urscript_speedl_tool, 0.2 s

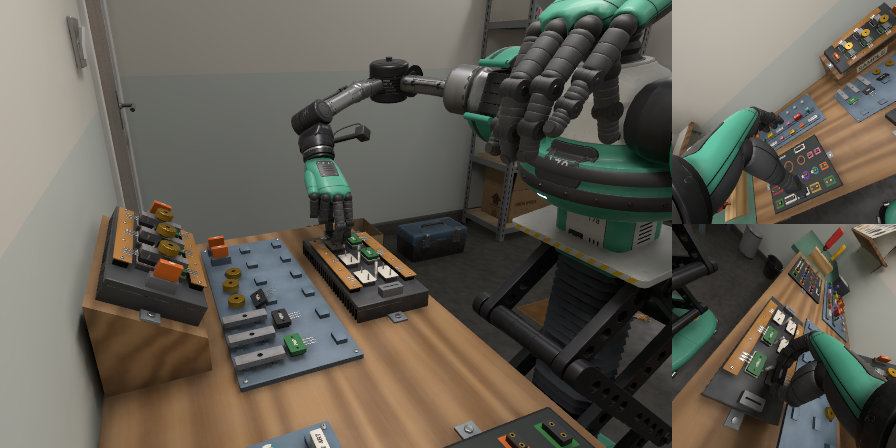R -4 323 750, -5 100 -3, 36 -1 -93, 32, tips 15 23 124, 24 69 125, 6 70 125, -10 42 56, -22 42 51. L 181 68 356, 0 100 0, 92 0 39, 96, tips 15 12 123, 21 -106 124, 4 -106 125, -13 -107 122, -28 -104 102. Base. Camera 387, 0 38 93, 100 0 0

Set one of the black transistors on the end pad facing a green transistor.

speedl(in_tool([-0.003, 0.000, 0.016, 0.00, 0.00, 0.00]), a=5) # right
rq_move(209) # right
set_thumb([0.000, 0.000, 0.000]) # right
set_index([0.000, 0.000, 0.000]) # right
set_middle([0.000, 0.000, 0.000]) # right
set_ring([0.000, 0.000, 0.000]) # right
set_little([0.000, 0.000, 0.000]) # right
speedl(in_tool([0.000, 0.000, 0.000, 0.00, 0.00, 0.00]), a=5) # left
rq_move(0) # left
set_thumb([0.000, 0.000, 0.000]) # left
set_index([0.000, 0.000, 0.000]) # left
set_middle([0.000, 0.000, 0.000]) # left
set_ring([0.000, 0.000, 0.000]) # left
set_little([0.000, 0.000, 0.000]) # left
set_base([0.000, 0.000, 0.00])
